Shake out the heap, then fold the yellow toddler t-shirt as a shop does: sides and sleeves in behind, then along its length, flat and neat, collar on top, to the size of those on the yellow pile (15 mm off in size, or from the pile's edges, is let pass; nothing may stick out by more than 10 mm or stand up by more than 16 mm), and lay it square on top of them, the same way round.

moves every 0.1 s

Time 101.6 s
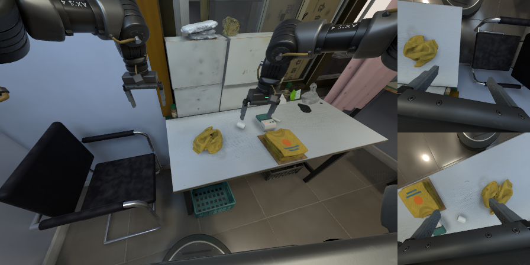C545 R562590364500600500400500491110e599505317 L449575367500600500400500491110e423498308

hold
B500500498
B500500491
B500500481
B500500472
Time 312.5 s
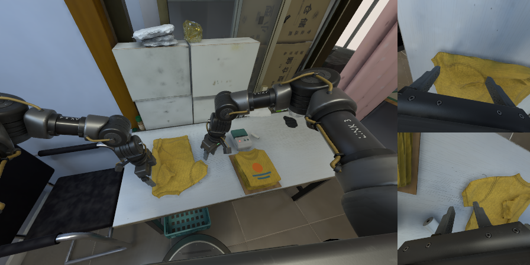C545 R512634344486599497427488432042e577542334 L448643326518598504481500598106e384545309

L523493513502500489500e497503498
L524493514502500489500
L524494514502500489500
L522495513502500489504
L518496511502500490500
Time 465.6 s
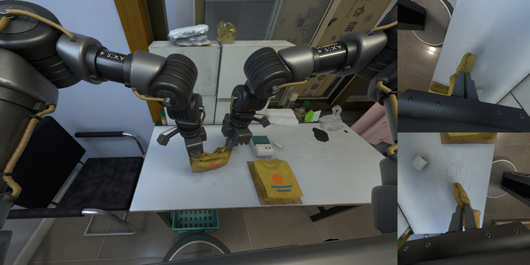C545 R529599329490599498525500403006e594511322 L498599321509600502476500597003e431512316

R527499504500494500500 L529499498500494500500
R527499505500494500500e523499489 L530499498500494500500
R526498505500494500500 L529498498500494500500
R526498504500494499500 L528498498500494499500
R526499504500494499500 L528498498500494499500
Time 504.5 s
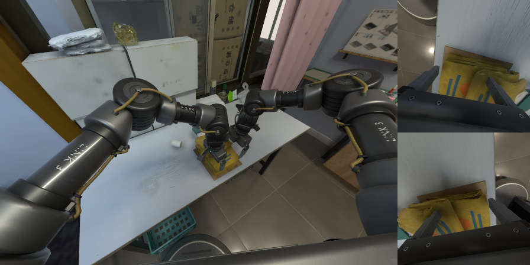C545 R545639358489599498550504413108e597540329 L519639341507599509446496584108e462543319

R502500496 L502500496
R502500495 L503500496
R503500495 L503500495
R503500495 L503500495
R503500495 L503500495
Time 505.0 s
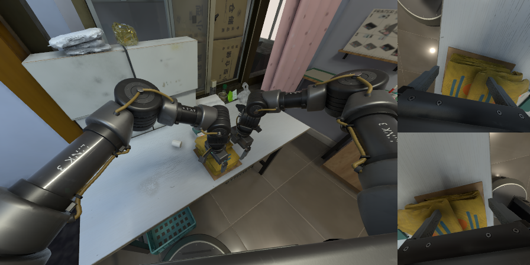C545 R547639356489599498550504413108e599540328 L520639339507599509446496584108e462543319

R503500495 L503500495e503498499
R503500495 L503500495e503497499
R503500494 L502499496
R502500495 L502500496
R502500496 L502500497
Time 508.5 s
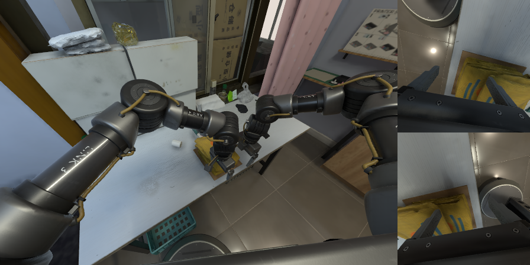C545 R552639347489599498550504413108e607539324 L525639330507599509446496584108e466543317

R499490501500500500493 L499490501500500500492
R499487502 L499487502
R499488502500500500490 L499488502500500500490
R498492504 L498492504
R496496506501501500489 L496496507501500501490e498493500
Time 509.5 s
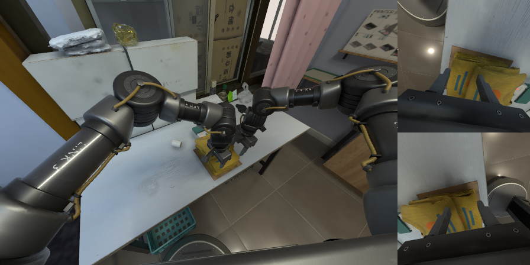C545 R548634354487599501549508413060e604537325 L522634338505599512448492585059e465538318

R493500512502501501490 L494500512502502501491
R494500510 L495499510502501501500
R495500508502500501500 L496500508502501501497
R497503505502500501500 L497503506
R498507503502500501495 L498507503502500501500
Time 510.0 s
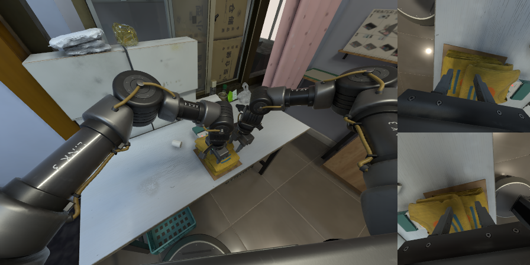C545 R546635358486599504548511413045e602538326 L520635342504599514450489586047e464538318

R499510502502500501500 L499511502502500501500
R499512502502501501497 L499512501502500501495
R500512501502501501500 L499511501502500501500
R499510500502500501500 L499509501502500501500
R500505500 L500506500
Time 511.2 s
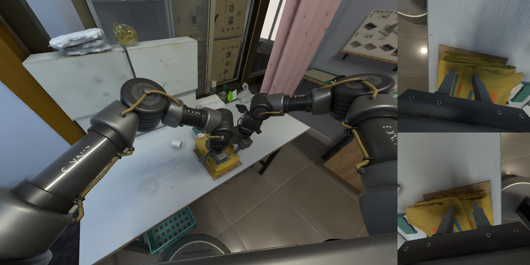C545 R545640359483598508548515413039e603542326 L519640343502598519450484585039e466542318

R499500502502501501497 L498501502502499502500
R498500503503500502500 L499501502502500502497e501506500
R498500503503500502497 L498500503503500501500e499507501
R498500503503500501500 L498500503503499501497e498505501
R498500503503501501497 L498500503503499502500e500504500
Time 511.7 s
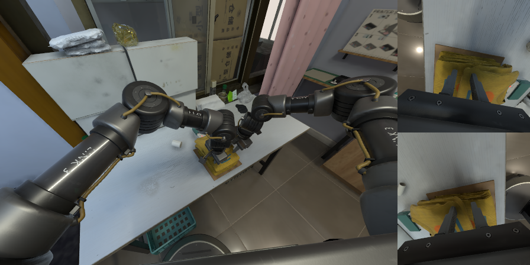C545 R544640360481597513547520414033e605543326 L518640344499597523450480584030e466544318

R499500502503501502500 L499501502503500502497
R499500502503500502497 L499500502503500502500
R499500501503500502500 L499500502503500502497
R499500502503500502497 L499500502503499502500
R499500502504501502500e506500497 L499500502504499502497
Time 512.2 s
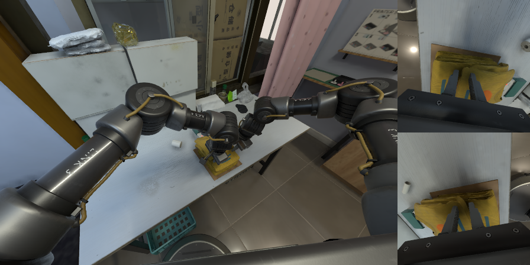C545 R544640362478596518545527415024e607544324 L518640345496596528450473582024e469545317

R499500501504501502497 L499500502504500502500
R499500501504500502500 L499500501504500502497e503504499
R499500501503500502497 L499500501504500502500
R499500502503500502500 L499500501503499502497e501510500
R499499502503501502497 L499500501503499502500
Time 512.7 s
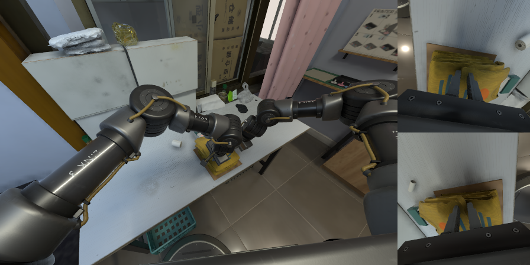C545 R543640362475594524544533417018e610545323 L517640346492593535451466580016e470546316

R500500501503501502500 L499501501502499502497e501511501
R499500500502500502497 L499500501502500501500e500509501
Re504503498 L499500501501500501497e499507501
R499500501501500500497
L500501500501500500497
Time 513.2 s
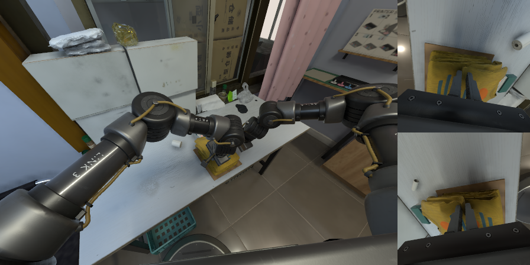C545 R543640363473592528542537417009e612546322 L517640346490592537451463579011e470550316

R500501500500500500497 L500501500
L500501500500500500497
hold
hold
R500500500500500500497
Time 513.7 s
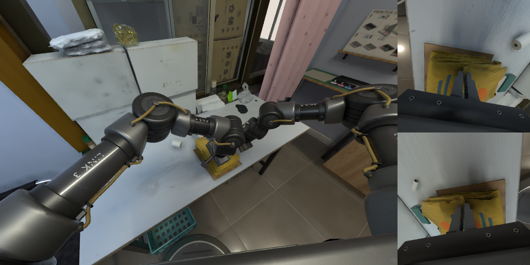C545 R543640363473592528542537418005e612547322 L517640346490592538451462578006e471550316

R500499500499500499500 L500501500
R501498499 L501499499498500499507
R501497499498500499500 L501497499497501498500
R501495498497500498500 L501496498497501498500
R501494498496500498507 L501495498497500498500
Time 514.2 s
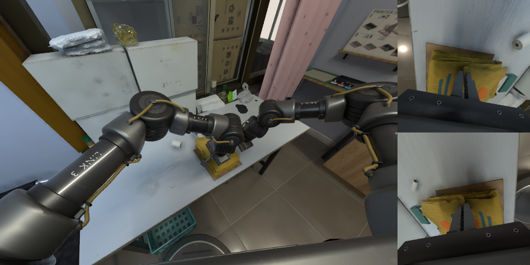C545 R543639362474593526543535417004e611545322 L517639346491593535451465580005e469549317

R501494497496499498500 L502495497496500498500
R501496497497499498500 L501495497497500498500
R502498497 L501497497497501498500
R502499497498500499500e497493501 L502499497
R503499496498500499500e497495501 L503500496498500499507
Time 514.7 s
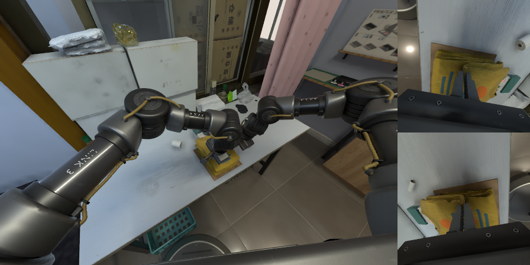C545 R544637361477595521545529416004e610542323 L518637345494595531450471582005e467548317

R502499496498500499500 L503499495498500499500
R502499495498500499500 L502499495498500499500
R503499495498500499500 L502499496498500499500
R503499495498500499500 L502500495498500499500
R503499495498500499500 L502500495
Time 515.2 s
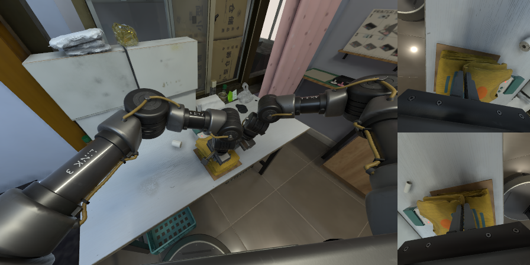C545 R546637358478596518545526415004e610541323 L519637342496596527450474583005e467548318

R503499495498500499500 L503500495498500499500
R503500495498499499500 L503499495
R503500495498499499500 L503499495498501499500
R502500495498500499500 L502500495498501499500
R502501495498500498500 L502501496498500499500
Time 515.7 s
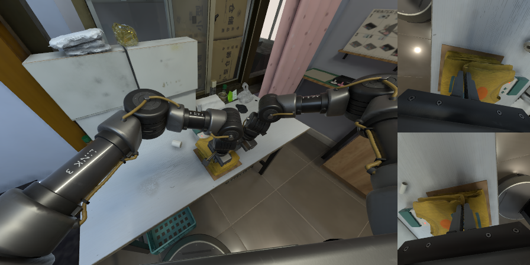C545 R547636356480597514546522414004e610540323 L521636340498597524450478584005e467548318

R502502495 L502501496498500499500
R502502495498500499500 L502502496498500499500
R503502495498500499500 L502502496498500499500
R503502495498500499500 L502502496498500499500
R502502496 L502502496
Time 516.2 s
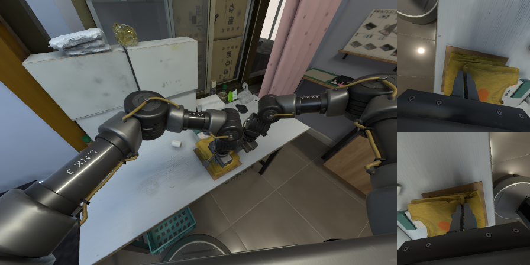C545 R548637354482598511547519414004e610540323 L522637338499598521450481584005e466549318

R501501497499500499500 L501502497499500499500
R501501498499500499500 L501501498
L500500499499500499500
hold
hold
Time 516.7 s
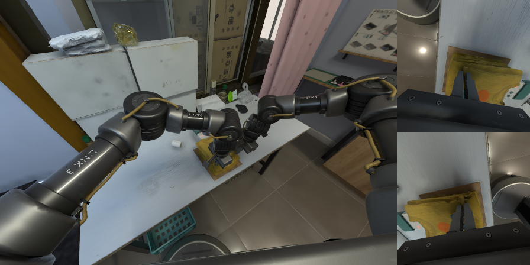C545 R549638353483598510547517413004e610541323 L522638337500598520449483585005e466550318

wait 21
R500502500 L500502500
R500504500 L500504500
R500505500 L500506499
R500505500 L500506499
R500504499
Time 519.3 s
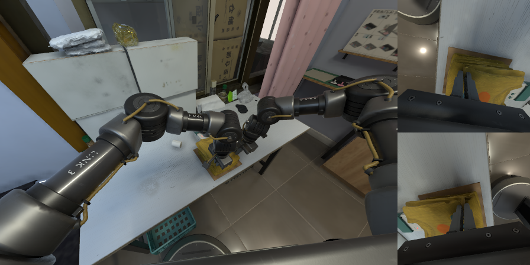C545 R549640353483598510547517413004e609542323 L522639337500598520449483585005e466551318

R501502498 L501503500
R501501498 L501502499
R502501498499500500500 L501502498
R502501497 L502501497
R502500496499500499500 L502501497499501499500
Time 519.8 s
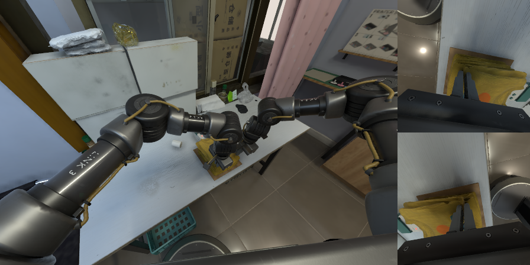C545 R549640352483598510547517413004e610542323 L523640336500598520449483585005e467552318

R502500496 L502501497
R502500497 L501501497
R502501497499500500500 L501500497
L502500497
hold
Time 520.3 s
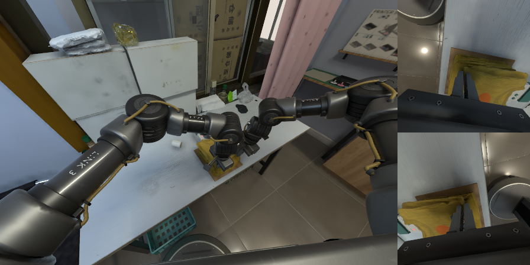C545 R550640351483598509547516413004e611542322 L524640335501598519450484585005e466552318

R500500499
hold
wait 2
L500501500499500500500
R501500499 L500501499
R501500498499499499500 L501501498
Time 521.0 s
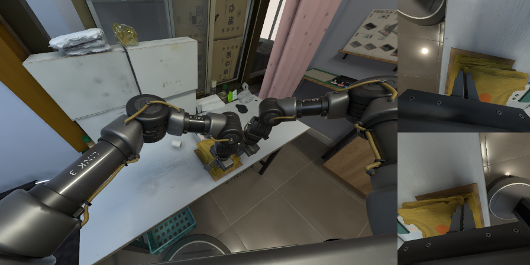C545 R550640350483598509547516413004e611542322 L524640335501598519450484585005e467552318

R502501497 L502500497499500499500
R502501497 L502500496
R502500497499500500500 L502501496
R502500496 L502501496499500500500
R502500496499500499500 L502501496
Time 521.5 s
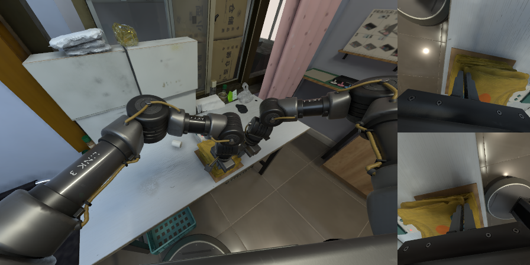C545 R551640348484598507548514413004e611542322 L525640333502598517450486585005e467552318

R502501497499500499500 L502501496499500499500
R502501497 L502501496499500499500
R502501497 L502501497
R502500497499500499500 L502501497
R502500497 L502501497499500499500
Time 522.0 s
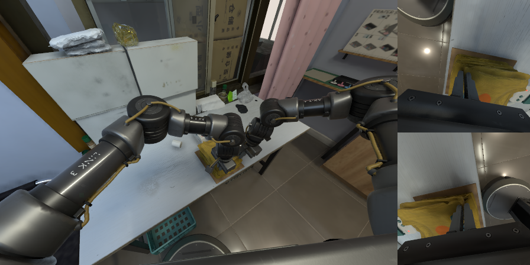C545 R552640347485599506548513413004e612542322 L526640332502599517450487585005e467553317

hold
R500501499
L500501499499500500500
L500501499499500500507
hold
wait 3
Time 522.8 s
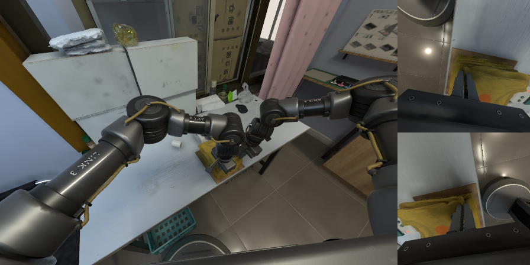C545 R552640347485599506548512413004e612542322 L526640331503599516450488586005e467553318

R500498499 L501499499
R500496499 L501497499
R501495499 L501496498e503490500
R501495499 L501495498e502487499
R501497498499500500500 L501496498e502491499
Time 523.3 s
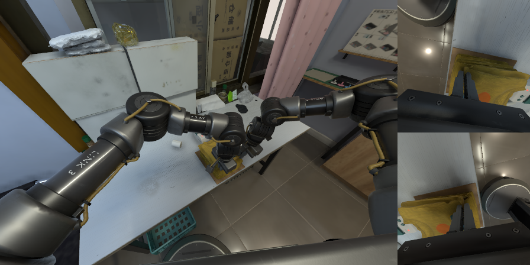C545 R553638346485599506548512413004e612540321 L526638331503599516450488586004e467550317

R502499497 L501499497e502493500
R502500496 L501500497e502496500
R502500495 L502500497
R503500495 L503500496
R503500495499500500500 L502500496499500500500
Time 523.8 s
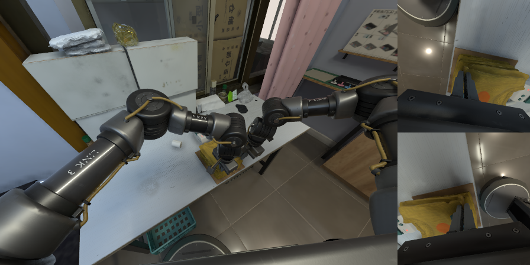C545 R554638344485599505548512413004e614540320 L527638329503599515450488586004e469548317

R502500496499500499500 L501500496
R501500497499500499500e498496501 L501500497499500499500
R500501498499500499500 L500502498499500499500
R500503499498500499500 L500503500498500499500
R500503500 L500503500
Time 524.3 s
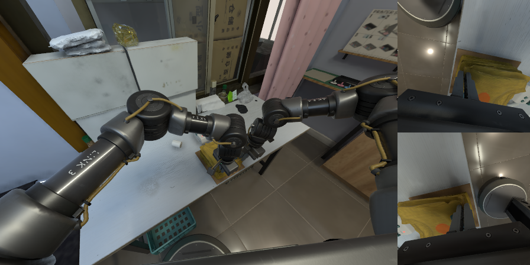C545 R554639343487599503548509413004e613540321 L528639328504599513450491586004e468549317

hold
hold
hold
R500500499500500500510 L500500499500500499510
R501500499500500500508 L500500499499500499508
R501500498 L501500498
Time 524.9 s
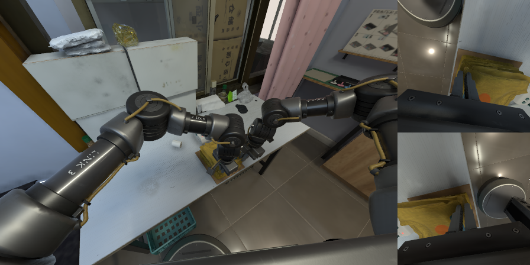C545 R554639343487599502548508413013e613540321 L528639328505599512450492586012e468550317

R501500498499499499505 L501500498499501500506
R501500497 L502500497
R502500497499500499512 L502500497499500499512
R502500497 L502501497
R502500497499500500506 L501501497499500499506
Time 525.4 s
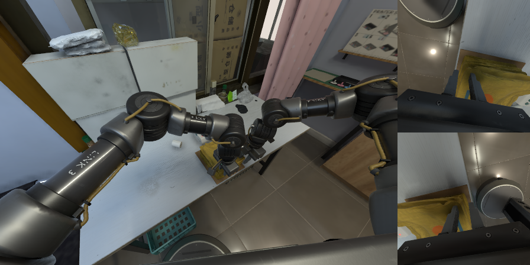C545 R555639342488599501549507413024e613540321 L528639327506599511450494586024e468550317

R501500497 L501500497
R501500497499500499500 L501499497499500500500
R501497497499500499500 L502497497499500500500
R501494497498500499500 L502494497499500499500
R502491497 L502491497499500499500
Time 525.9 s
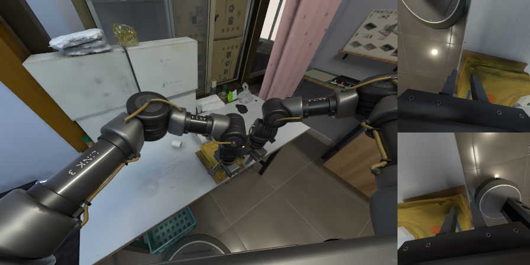C545 R556638340489599499549505413030e613539321 L529638325507599509450495587030e468550317

R501489498 L500489498499500499500
R499486503499500500500 L497486502499500499500
R496483510498499500500 L492483508499500498500
R493480517497499501500 L488480513500500498500e483482505
R492478521497500501500 L484479517500501498500e479475505
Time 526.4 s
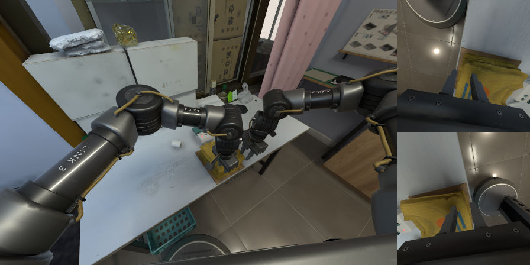C545 R555631343488599496550502413030e612535321 L527631327509599508450498587030e463545319

R492478523498500501500 L483478518500501497500e478474504
R492479523498500501500 L483479518
R493482519498500501500 L486482515500500498500
R494486516 L489486512500500498500
R497493509 L494493507
